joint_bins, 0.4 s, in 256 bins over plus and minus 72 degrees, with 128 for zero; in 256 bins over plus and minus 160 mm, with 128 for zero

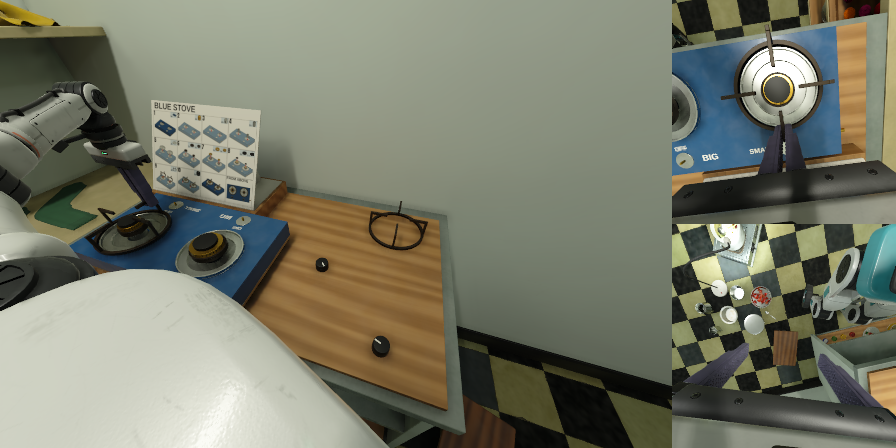R joints 114 103 -83 141 -69 113 -139, 220 -380 211, 0 0 -100, 0 100 0, 128. L joints 83 100 -75 49 86 -96 -28, 193 794 147, 0 0 -100, -38 92 0, 6. Torso joints 361. Base. Head 40 41. Camera 134 55 518, 57 48 -66, 64 -76 0

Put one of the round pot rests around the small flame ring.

128 128 128 128 128 128 128 255 127 128 126 128 130 130 128 0 128 128 128 128 128 128
